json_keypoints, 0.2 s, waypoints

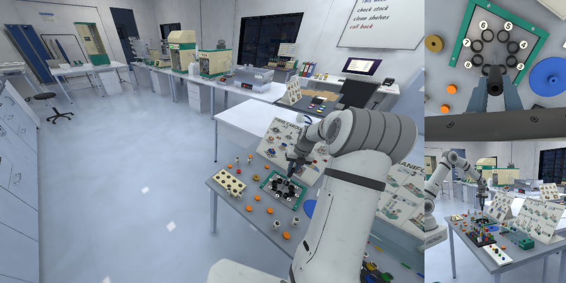R 613 -89 177, -1 0 -100, 2 -100 0, 20. Base. Camera 7 175 746, 77 22 -60, 28 -96 0
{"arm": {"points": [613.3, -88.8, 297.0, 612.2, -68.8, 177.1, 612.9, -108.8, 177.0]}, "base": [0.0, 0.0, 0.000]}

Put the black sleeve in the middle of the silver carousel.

{"arm": {"points": [613.3, -87.9, 290.8, 612.1, -70.6, 170.8, 612.8, -105.1, 170.8]}, "base": [0.2, 0.0, 0.000]}
